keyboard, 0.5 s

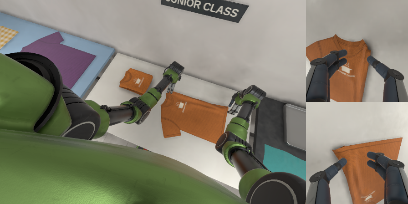R 543 842 324, -10 96 -26, -35 -28 -89, 48, tips 0 -33 145, 12 32 147, -12 31 147. L 137 842 486, -10 96 -26, 36 28 89, 47, tips 0 33 146, 12 -31 147, -12 -32 147. Base. Camera 930, 0 91 41, 100 0 0

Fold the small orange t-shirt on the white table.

R> a24 r12 s56 i6 l3 L> a22 r12 s57 i6 l3
